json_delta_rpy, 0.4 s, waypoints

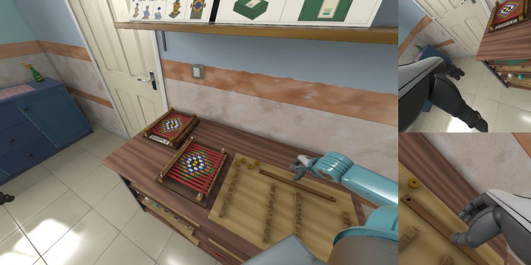R 288 -552 895, 0 0 -100, 68 -73 0, 34, tips 15 22 125, 23 71 126, 6 71 126. L 366 337 1105, 0 0 -100, -100 0 0, 96, tips 15 12 123, 21 -106 124, 4 -106 125. Base. Head -22 41. Camera 127 -31 1431, 70 -28 -65, -37 -93 0

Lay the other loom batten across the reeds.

{"right": {"position": {"x": -12.7, "y": -17.7, "z": -33.4}, "rotation": {"roll": -0.4, "pitch": 0.1, "yaw": -2.3}, "grip": 0.35, "thumb": {"thumb_x": 0.2, "thumb_y": -0.7, "thumb_z": 0.0}, "index": {"index_x": -0.2, "index_y": 0.1, "index_z": 0.0}, "middle": {"middle_x": 0.0, "middle_y": 0.1, "middle_z": 0.0}}, "left": {"position": {"x": 0.2, "y": -0.2, "z": 0.2}, "rotation": {"roll": 0.1, "pitch": 0.0, "yaw": 0.0}}, "base": {"forward": -0.1, "left": 0.1, "turn_left": 0.0}, "head": {"pan": 0.1, "tilt": 0.0}}
